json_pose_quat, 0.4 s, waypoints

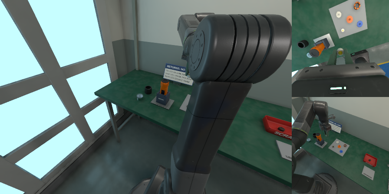R 487 138 255, 0 -1 -100, -25 -97 1, 23. Base. Camera -96 47 512, 67 43 -60, 54 -84 0
{"arm": {"position": [0.487, 0.138, 0.255], "rotation": [0.005, 0.992, -0.126, 0.000], "gripper": 0.023}, "base": [0.000, 0.000, 0.000]}

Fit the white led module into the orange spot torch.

{"arm": {"position": [0.488, 0.254, 0.244], "rotation": [0.001, 0.999, 0.053, 0.001], "gripper": 0.018}}
